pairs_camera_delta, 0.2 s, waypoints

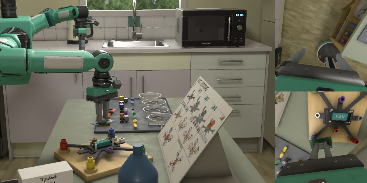R -125 96 1448, 0 97 25, -66 18 -73, 19. L -316 -241 2291, 0 97 24, 25 23 -94, 110. Base. Camera 1341, -1 -97 -24

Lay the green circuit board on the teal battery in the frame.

R: position x=+3 y=+16 z=-51 rotation rx=-0.5 ry=+6.3 rz=+1.3 grip=-6 | L: position x=+0 y=+0 z=+0 | base forward=+0 left=+0 turn_left=+0.0
